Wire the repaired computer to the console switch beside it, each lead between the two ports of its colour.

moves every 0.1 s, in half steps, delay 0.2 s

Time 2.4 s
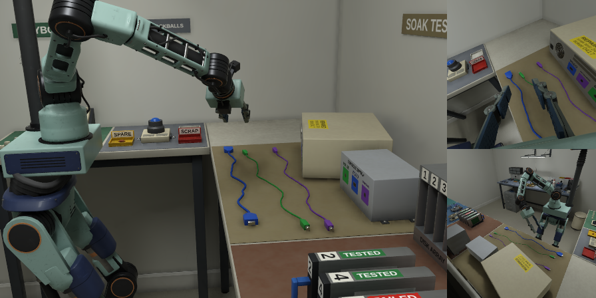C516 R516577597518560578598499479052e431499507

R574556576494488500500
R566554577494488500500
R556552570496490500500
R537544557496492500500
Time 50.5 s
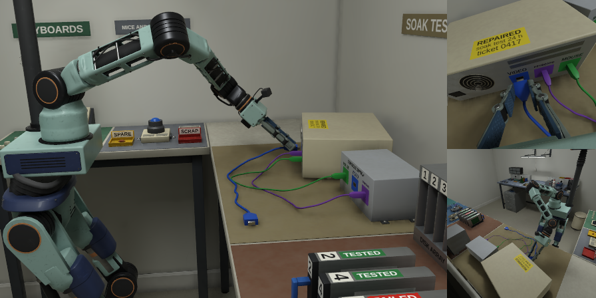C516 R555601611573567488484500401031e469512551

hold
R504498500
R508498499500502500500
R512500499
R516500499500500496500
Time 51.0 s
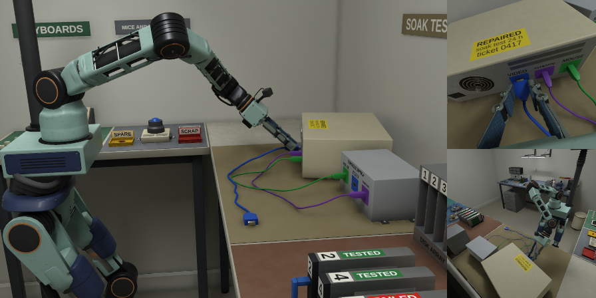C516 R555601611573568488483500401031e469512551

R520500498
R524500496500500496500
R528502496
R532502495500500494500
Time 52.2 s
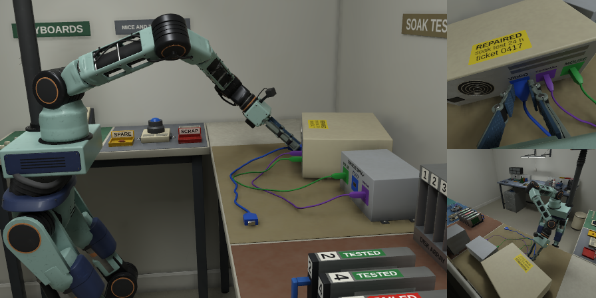C516 R557601611573567487483500402031e469512552

hold
R498500500
hold
R498500500500500500521
hold
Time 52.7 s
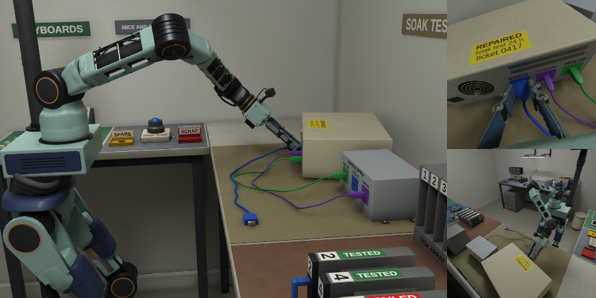C516 R557601611573567487483500402031e469512551

hold
hold
R496496500
R482478501500504500500
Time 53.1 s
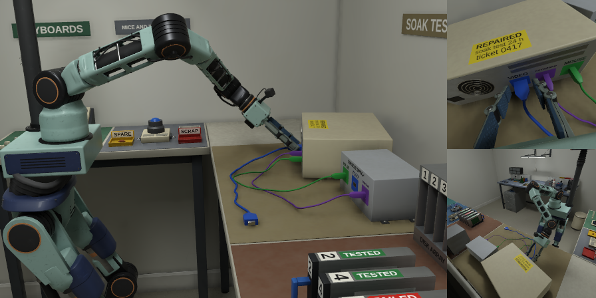C516 R557602611573567487483500401052e469512551

R464456497500512500500
R445448470500524500500
R435450439500534500500e473450492
R441468410500542500500e475458486
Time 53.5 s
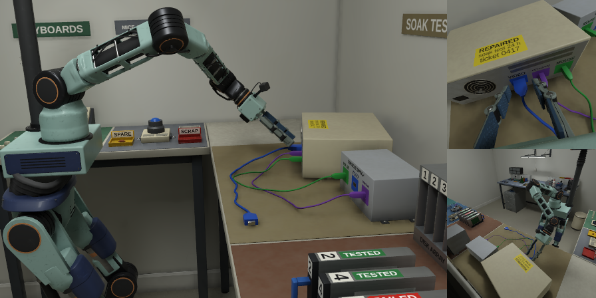C516 R550594609572567481474501403052e466506551

R449488392498546500500e480474482
R455502383498546502500e484486475
R456504381498546502500e484490471
R459504383500546500500e484494471
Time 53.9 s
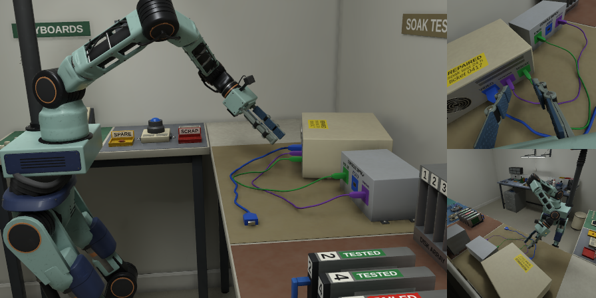C516 R538590587563566460445501416052e461499546

R458506383498546500500e486496471
R459506383498546500500e485498469
R459508387500546500500e485500467
R459510385500546502500e485502465
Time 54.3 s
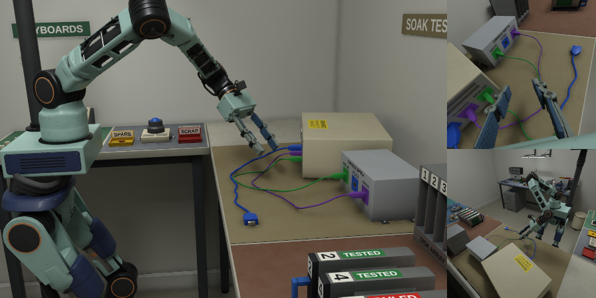C516 R529591562546566441421501439052e457498539

R459512385498544502500e485506465
R459516387498544500500e485510463
R461518387500544500500e487514463
R470522398500538500500
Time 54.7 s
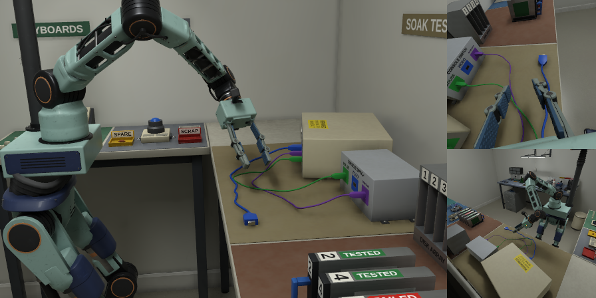C516 R519593538524566429405500468052e454499531

R479528413500530500500
R489530437498520500500
R497524460498512500500
R501514482
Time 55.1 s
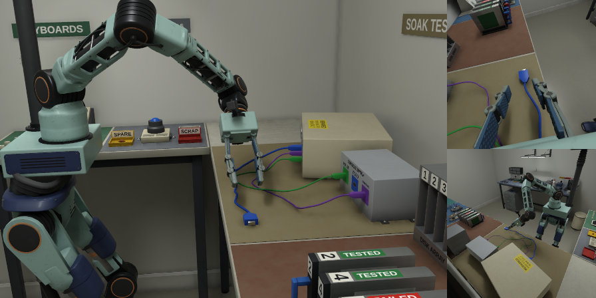C516 R514599519507567426400500490052e452503524

hold
R500500500
hold
R502502498500500500496
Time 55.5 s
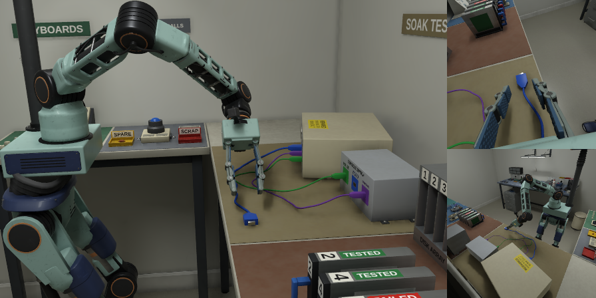C516 R514601516506566425400500493052e453505524

R503508486
R502516470
R503526458
R505532457502500502500
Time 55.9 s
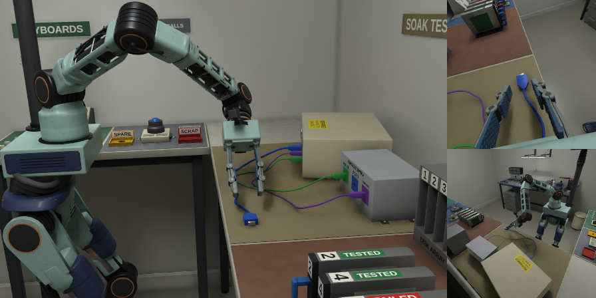C516 R515602513505566425400500493048e452506522

R503534464e499516488
R502530472
R501524484
R501518492
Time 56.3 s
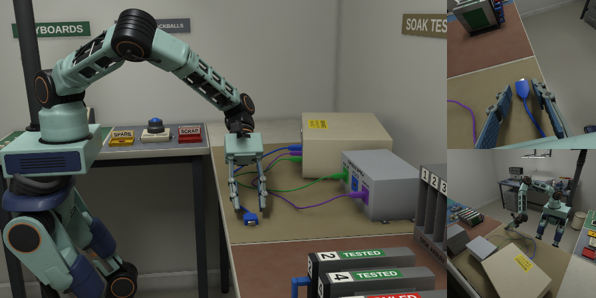C516 R515609505505567426400499493048e452510519

R502510496
hold
hold
R500500500500500500460
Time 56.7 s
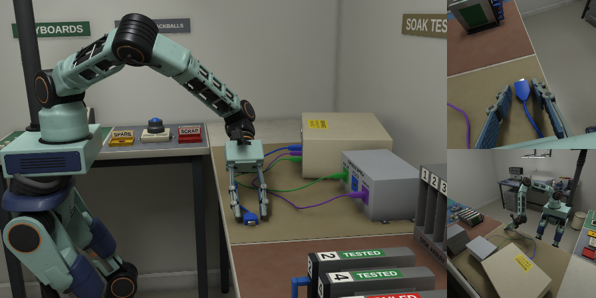C516 R516612504505567426400499493048e453512519

R500500500500500500460
R500500500500500500460
R500500500500500500460
hold
hold
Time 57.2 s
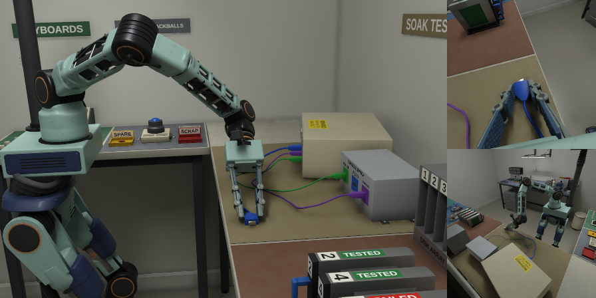C516 R516612504505567426400499493031e453512518

R500496502
R504474502500494500500
R510448505500486500500
R527436512500470500500
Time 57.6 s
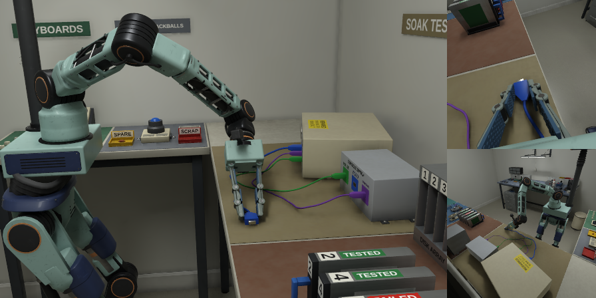C516 R516610504506567426400499491031e452510518

R544442519500456500500e464446499
R550458522500448500500e464454497
R554472524500446500500e465466491
R556484524500446498500e467480485
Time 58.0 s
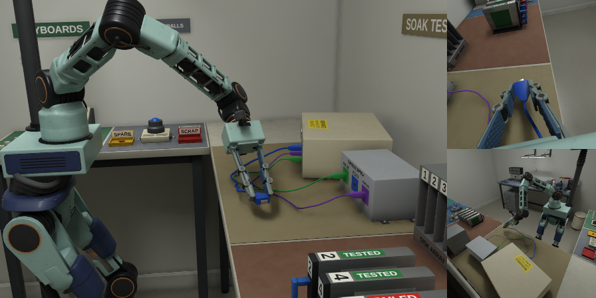C516 R524598508527567431407499463031e444500518

R554492524500448498500e468488480
R554494524500446500500e470492478
R556494526502444500500e470496476
R556496526502446500500e472502474
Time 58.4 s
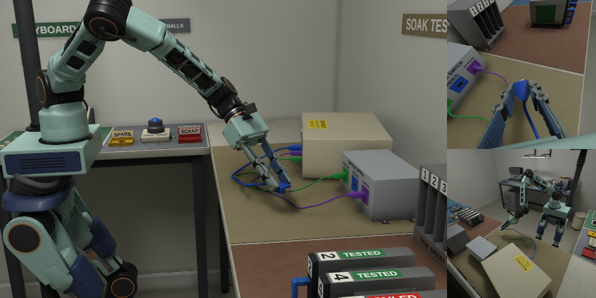C516 R536595513552566447429499429031e438497514

R554498524502446498500e476506476
R554500524502448500500
R556502524502446500500
R560506523500446500500
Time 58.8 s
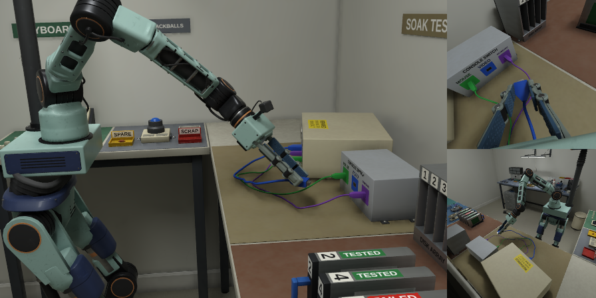C516 R548595518569567472463500407031e433497510

R560512521500448498500
R566524517502458498500
R563534509502470500500
R555526506500484500500
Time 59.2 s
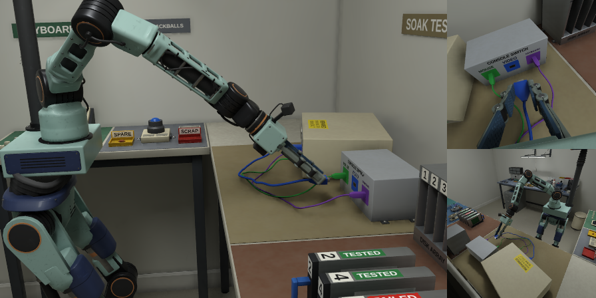C516 R561598522574567499499500400031e438500511

R542508503
R522500500500500498500
R508500499
hold
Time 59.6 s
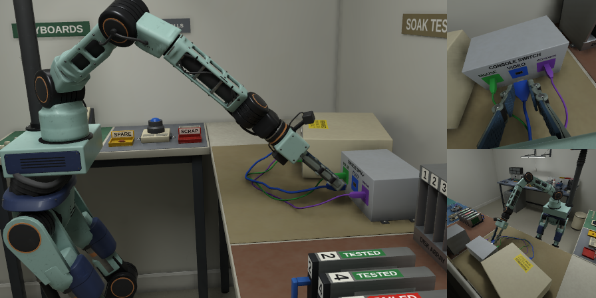C516 R570601524575566505507500400031e448501520

hold
hold
R514498499498502498500e501514490
R520498502498502500500e498534472
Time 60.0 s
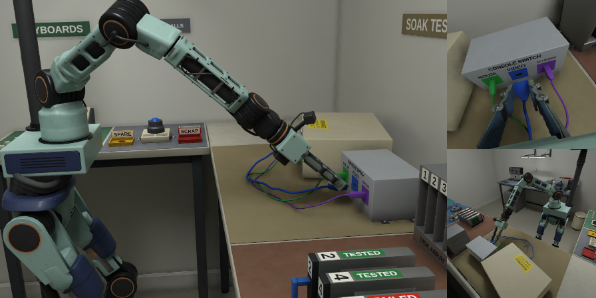C516 R571601523575566505507500400031e447502519

R516502503500500502500e495538468
R512500503e496532474
R508498501e499518486
Re500506496
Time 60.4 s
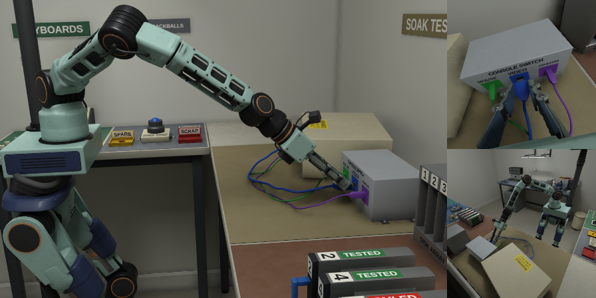C516 R574601524575567504506500400031e447509514

Re500502498
R500500500e500500500
Re502500502
hold
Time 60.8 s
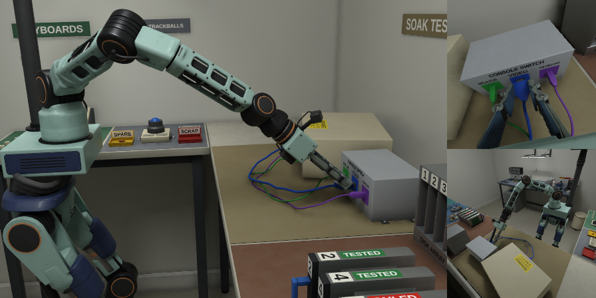C516 R575601524575566504506500400031e447509513

hold
R502500500
R506502500
R510500501
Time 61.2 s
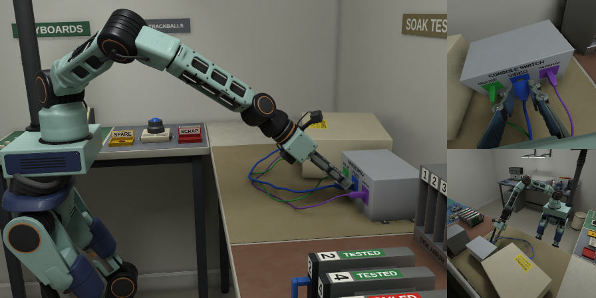C516 R575601524575566504506500400031e447510514

R514500501e501526486
R520502500
R524502502502500496500
R528502502
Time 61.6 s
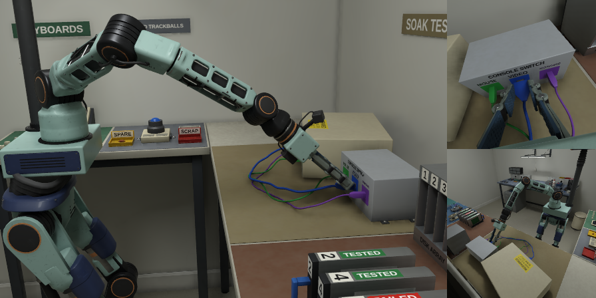C516 R576601524574567504506500400031e447513511

R530502502
hold
R524504502
hold
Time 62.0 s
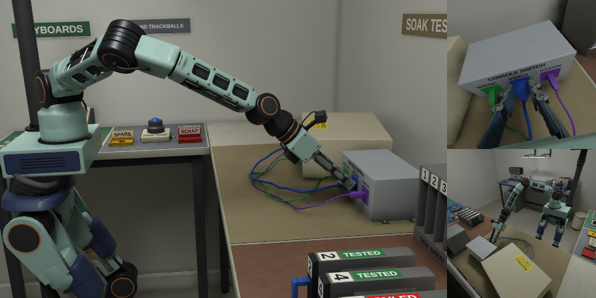C516 R577601524574567504506500400031e447515511

hold
R516502501
R508500501e496500496
R502500502e493502493
R498500500500498498500e495504492
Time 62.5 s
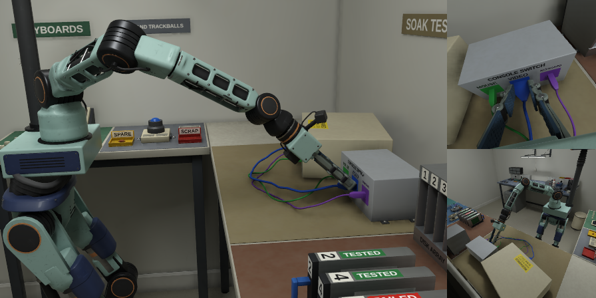C516 R577601524574567504506500400031e447515510

Re496502494
hold
R498500502
hold
